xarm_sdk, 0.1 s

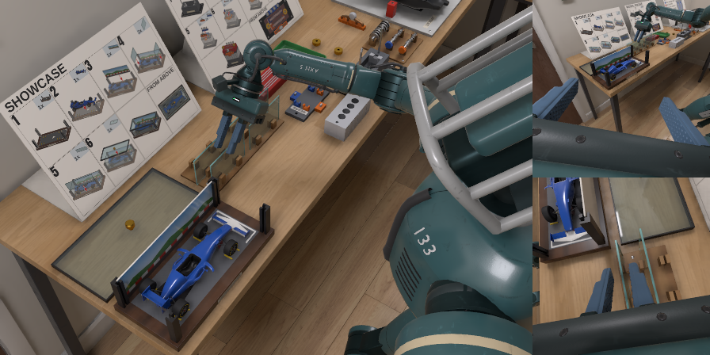R 527 -328 100, 22 59 -77, 94 -35 0, 22. L 267 365 282, 47 -84 -26, -87 -40 -30, 110. Base. Camera 207 585 1109, 16 -63 -76, -97 -23 -1
right.set_servo_cartesian([526.8, -327.8, 99.8, 179.9, -39.2, 69.7])
right.set_gripper_position(173)
left.set_servo_cartesian([266.5, 364.9, 281.6, -130.8, -67.0, -112.3])
left.set_gripper_position(850)
base.move(0.0, 0.0, 0.0)

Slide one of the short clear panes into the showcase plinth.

right.set_servo_cartesian([526.7, -327.8, 83.8, 179.9, -39.2, 69.6])
left.set_servo_cartesian([266.4, 364.9, 281.6, -130.8, -67.0, -112.3])
